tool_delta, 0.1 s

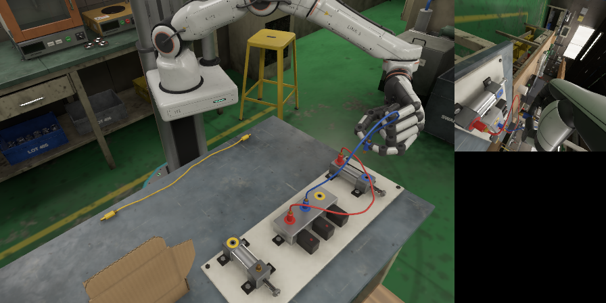R 305 499 575, -83 33 -44, 48 6 -87, 0, tips 24 52 154, 27 78 156, 9 64 89, -15 61 80, -32 59 72. Base. Camera 1476, -4 65 76, 100 6 0

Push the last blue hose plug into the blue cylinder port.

R536516508497499506500t504528484i505475484m500500500r500500500l501500500 B500500500
